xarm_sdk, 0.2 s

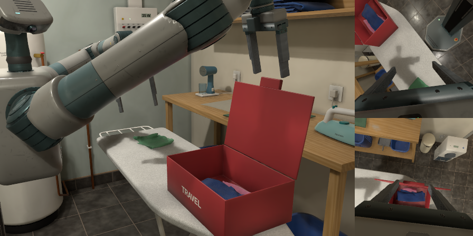R 690 -318 1265, 24 0 -97, 0 -100 0, 101. L 450 131 1102, 7 -26 -96, -86 48 -19, 127. Base. Camera 37 -1008 1369, 44 86 -25, 89 -46 -2
right.set_servo_cartesian([690.2, -318.3, 1265.0, 179.9, -14.0, -0.1])
right.set_gripper_position(672)
left.set_servo_cartesian([449.8, 131.1, 1102.1, -168.8, -11.0, -121.6])
left.set_gripper_position(841)
base.move(0.0, 0.0, 0.0)

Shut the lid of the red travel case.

right.set_servo_cartesian([693.6, -317.7, 1247.9, 179.9, -13.9, -0.1])
right.set_gripper_position(652)
base.move(-0.1, 0.0, 0.0)
